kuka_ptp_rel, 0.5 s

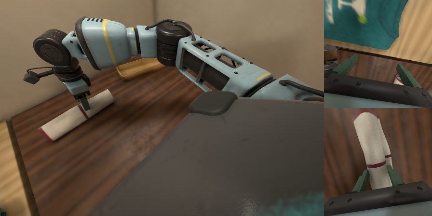R joints 126 17 -90 74 95 -79 -33, 611 -34 886, 8 21 -97, 100 -1 8, 51. L joints 133 57 -82 120 104 -102 -25, 432 255 966, 0 0 -100, 100 0 0, 110. Torso joints 329. Base. Camera 190 -53 1221, 42 -43 -80, -72 -69 0

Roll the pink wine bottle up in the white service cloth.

R: PTP_REL {A1 0.99, A2 -5.46, A3 -1.22, A4 -14.17, A5 -2.12, A6 4.09, A7 -8.81}
R: GRIP(50.5)
L: PTP_REL {A1 0.16, A2 -0.09, A3 0.10, A4 -0.20, A5 0.12, A6 -0.16, A7 -0.06}
SET_torso({t1 -1.6})
